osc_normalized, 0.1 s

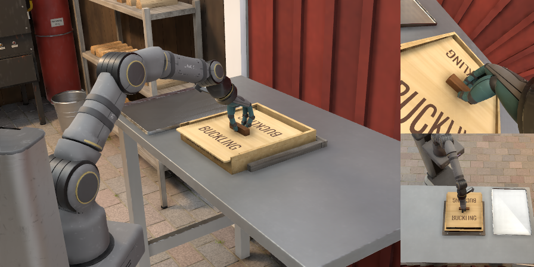R 623 -226 919, 3 2 -100, 74 -68 1, 13, tips 13 26 104, 17 52 106, 3 52 105. Base. Camera -743 -543 1525, 87 28 -41, 28 -96 -5

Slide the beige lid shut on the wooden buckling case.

[0.018, -0.019, 0.001, 0.000, 0.000, 0.000, 1.00, 0.000, 0.000, 0.000, 0.000, 0.000, 0.000, 0.000, 0.000, 0.000, 0.000, 0.000, 0.000]
